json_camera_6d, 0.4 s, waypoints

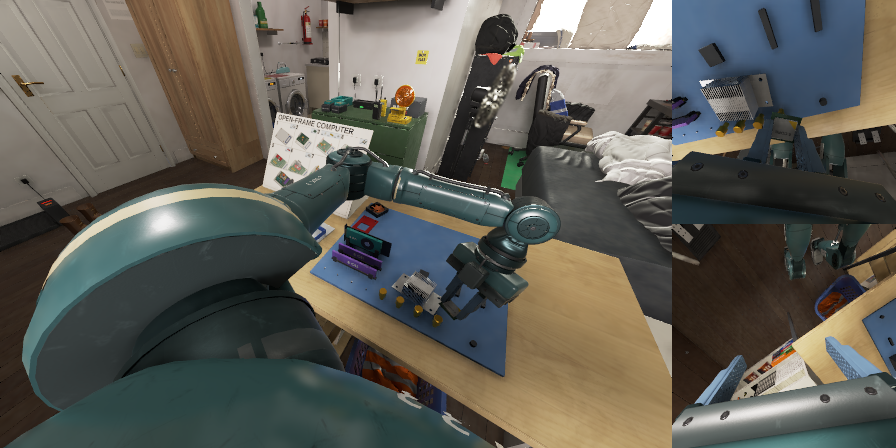R 397 249 16, 0 76 65, -54 -55 64, 110. L 239 163 450, -26 81 52, 44 58 -69, 30. Base. Head 57 40. Camera 497, 0 -77 -64
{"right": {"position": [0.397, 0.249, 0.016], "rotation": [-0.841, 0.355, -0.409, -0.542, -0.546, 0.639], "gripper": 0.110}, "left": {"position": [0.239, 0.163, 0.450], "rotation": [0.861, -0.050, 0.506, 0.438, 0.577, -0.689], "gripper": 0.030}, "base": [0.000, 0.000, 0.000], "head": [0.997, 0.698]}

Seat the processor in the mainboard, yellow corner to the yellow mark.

{"right": {"position": [0.397, 0.249, 0.016], "rotation": [-0.841, 0.355, -0.409, -0.542, -0.546, 0.639], "gripper": 0.110}, "left": {"position": [0.181, 0.127, 0.480], "rotation": [0.587, -0.300, 0.752, 0.796, 0.387, -0.467], "gripper": 0.000}, "base": [0.000, 0.000, 0.000], "head": [0.996, 0.697]}
